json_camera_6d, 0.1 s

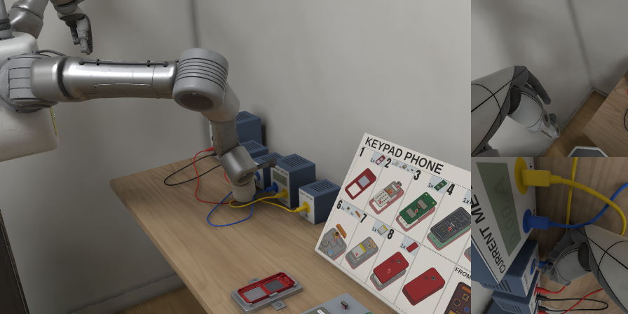R 44 67 1492, 7 -29 95, 3 96 29, 0, tips 18 47 132, 17 63 137, 7 49 67, -11 47 59. L -435 -310 1474, 16 93 34, 12 33 -94, 10, tips 17 -32 122, 18 -69 123, 7 -47 80, -11 -43 71. Base. Camera 670, -8 -92 -38
{"right": {"position": [0.044, 0.067, 1.492], "rotation": [0.997, -0.005, -0.078, 0.027, 0.956, 0.291], "gripper": 0.000, "thumb": [0.018, 0.047, 0.132], "index": [0.017, 0.063, 0.137], "middle": [0.007, 0.049, 0.067], "ring": [-0.011, 0.047, 0.059]}, "left": {"position": [-0.435, -0.310, 1.474], "rotation": [0.981, -0.186, 0.056, 0.116, 0.328, -0.937], "gripper": 0.010, "thumb": [0.017, -0.032, 0.122], "index": [0.018, -0.069, 0.123], "middle": [0.007, -0.047, 0.080], "ring": [-0.011, -0.043, 0.071]}, "base": [0.000, 0.000, 0.000]}

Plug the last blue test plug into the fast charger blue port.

{"right": {"position": [0.042, 0.065, 1.493], "rotation": [0.996, -0.032, -0.081, 0.052, 0.968, 0.247], "gripper": 0.000, "thumb": [0.019, 0.064, 0.126], "index": [0.023, 0.033, 0.125], "middle": [0.007, 0.049, 0.066], "ring": [-0.011, 0.047, 0.058]}, "left": {"position": [-0.435, -0.310, 1.473], "rotation": [0.981, -0.186, 0.056, 0.116, 0.328, -0.938], "gripper": 0.010, "thumb": [0.017, -0.032, 0.123], "index": [0.018, -0.069, 0.123], "middle": [0.007, -0.047, 0.080], "ring": [-0.011, -0.043, 0.071]}, "base": [0.000, 0.000, 0.000]}
